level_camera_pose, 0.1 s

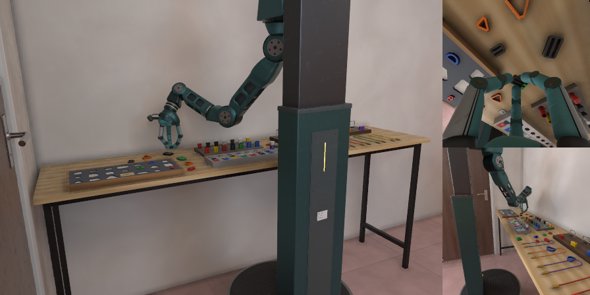R -237 357 1546, 0 100 1, 71 0 70, 19, tips 0 -16 152, 16 9 153, -16 9 152. Base. Camera 426, -1 24 97, 100 3 0
R441589636500600501571500570019t500500500i500500500m500500500 B500500500

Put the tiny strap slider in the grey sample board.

R431589622500600500576500565016t500501500i498499499m502499499
